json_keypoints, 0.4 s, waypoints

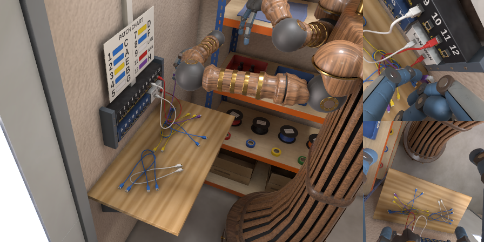R 355 -166 592, -20 15 -97, 43 90 5, 195, tips 0 -110 179, 109 0 179, 0 109 179, -109 0 179. L 718 -96 323, 61 10 -79, 77 14 62, 0, tips 0 -21 147, 15 -2 179, 0 25 104, -16 -2 179. Base. Camera 266 1226 1254, 22 -72 -66, -94 -34 5
{"right": {"points": [378.9, -183.8, 708.4, 308.7, -262.8, 586.6, 402.2, -69.1, 597.5], "thumb": [0.0, -109.7, 178.9], "index": [109.4, 0.0, 179.0], "middle": [0.0, 109.5, 179.0], "ring": [-109.4, 0.0, 179.0]}, "left": {"points": [644.4, -107.8, 417.7, 725.3, -94.8, 329.5, 709.9, -97.7, 317.1], "thumb": [0.0, -21.0, 146.9], "index": [14.7, -2.0, 179.1], "middle": [0.0, 24.7, 104.3], "ring": [-15.9, -2.5, 179.1]}, "base": [0.0, 0.0, 0.000]}

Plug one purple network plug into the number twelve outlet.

{"right": {"points": [378.9, -183.7, 708.4, 308.8, -262.8, 586.7, 402.3, -69.0, 597.5], "thumb": [0.0, -109.6, 178.9], "middle": [0.0, 109.4, 179.0]}, "left": {"points": [588.9, -106.3, 418.7, 669.8, -94.4, 330.4, 654.2, -96.7, 318.0], "thumb": [0.0, -25.7, 140.1], "index": [11.7, -1.7, 177.5], "middle": [0.0, 24.9, 110.4], "ring": [-13.9, -2.3, 178.1]}, "base": [-0.1, 0.0, 0.000]}
